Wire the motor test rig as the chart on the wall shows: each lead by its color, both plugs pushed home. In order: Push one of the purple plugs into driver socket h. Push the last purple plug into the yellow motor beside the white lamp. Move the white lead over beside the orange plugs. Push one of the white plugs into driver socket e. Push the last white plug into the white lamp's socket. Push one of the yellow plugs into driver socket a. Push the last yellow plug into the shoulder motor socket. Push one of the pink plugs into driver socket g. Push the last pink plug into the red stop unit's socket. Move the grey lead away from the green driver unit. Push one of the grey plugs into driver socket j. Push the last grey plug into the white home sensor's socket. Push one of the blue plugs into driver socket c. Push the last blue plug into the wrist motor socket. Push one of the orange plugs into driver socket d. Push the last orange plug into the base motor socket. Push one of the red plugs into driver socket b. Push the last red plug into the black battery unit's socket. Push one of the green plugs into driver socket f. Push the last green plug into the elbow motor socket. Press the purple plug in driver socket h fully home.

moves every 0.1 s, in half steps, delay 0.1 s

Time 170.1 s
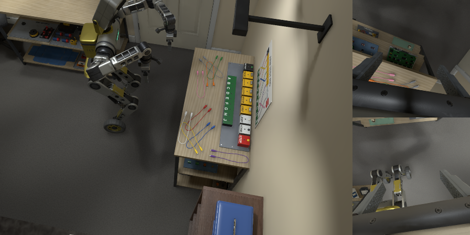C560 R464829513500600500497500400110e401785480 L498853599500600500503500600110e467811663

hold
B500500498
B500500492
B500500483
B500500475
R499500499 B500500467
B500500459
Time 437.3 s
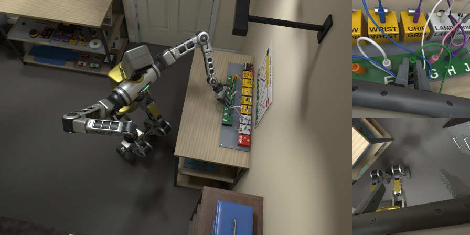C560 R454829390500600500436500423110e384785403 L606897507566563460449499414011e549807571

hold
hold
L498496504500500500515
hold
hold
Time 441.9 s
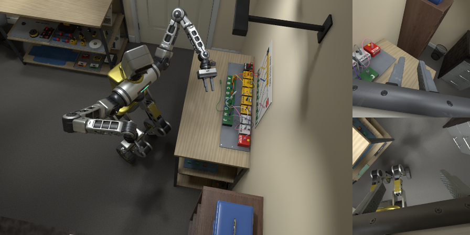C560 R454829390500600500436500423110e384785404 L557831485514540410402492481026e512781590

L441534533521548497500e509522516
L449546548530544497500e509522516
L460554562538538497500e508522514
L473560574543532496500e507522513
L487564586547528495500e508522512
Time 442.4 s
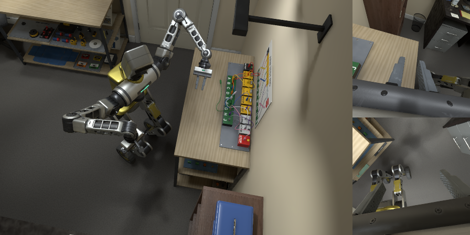C560 R454829390500600500436500423110e384785404 L543840495479559422402493521026e514787594

L502564593551522493500e510522510
L515558598555514492500e511520509
L525552603557508491500e510520507
L533544603557504488500e510518507
L539536603554498485500e508518506
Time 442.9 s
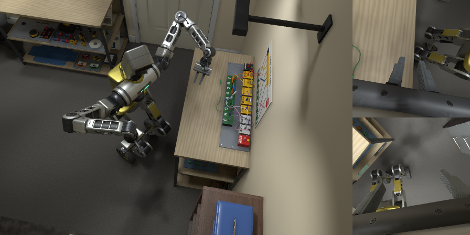C560 R454829390500600500436500423110e384785404 L544856520472588462407485532026e516793597

L543524599553494484500e508516506
L545514595550492483500e508518506
L544506588547490483500e508516503
L542500581543486482500e507512502
L537494572539486483500e507512502
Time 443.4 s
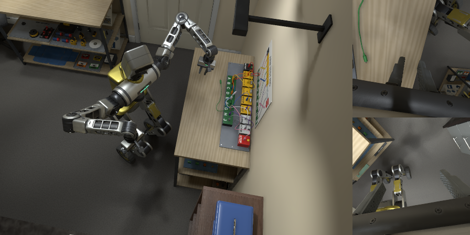C560 R454829390500600500436500423110e384785404 L554862546486599505403485519026e518798599

L533492562533488483500e506512503
L528490553529488484500e506510503
L522488545524488488500e506510503
L519488535520490489500e506506500
L513490526516494491500e503504500
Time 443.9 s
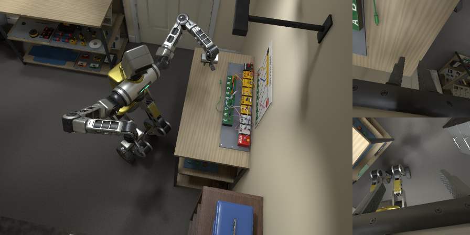C560 R454829390500600500436500423110e384785404 L562860562497594533400495504026e519801600

L509494519510496493500e500500500
L504498510e500502500
L503498503501498499500
hold
hold
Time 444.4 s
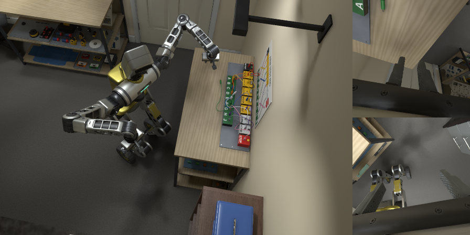C560 R454829390500600500436500423110e384785404 L565858567500591541400500500026e519802600

L530530494508506500500e530498480
L557560488514510501500e562520467
L560566488514510501500
L548552490510508499500
L541544492510506499500
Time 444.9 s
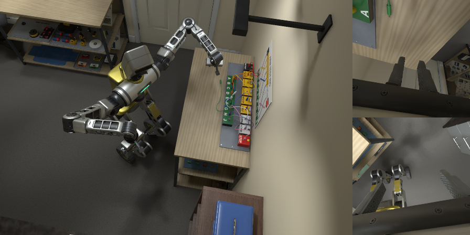C560 R454829390500600500436500423110e384785404 L574867565502588547400499505026e529806595

L543544493510506499500e539532475
L544548495511506498500e537490457
L547550492511508498500e539460439
L549552488511510498500e542456422
L549556488511510498500e543464414
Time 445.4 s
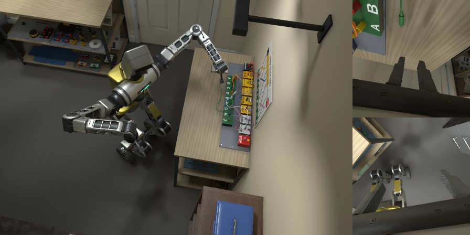C560 R454829390500600500436500423110e384785404 L585880563505583556401499510026e540809585

L540570490511508498500e543492419
L529582493510508496500
L516564496506506497500
hold
L500502500
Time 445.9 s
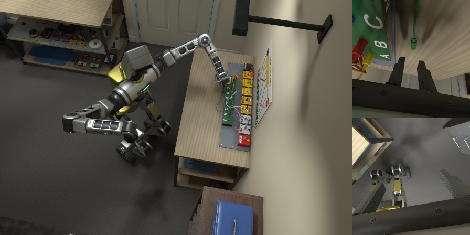C560 R454829390500600500436500423110e384785404 L594897561510576564401499517026e551808566

hold
L500502500
L500520503
L500542506503500500500
L500548506
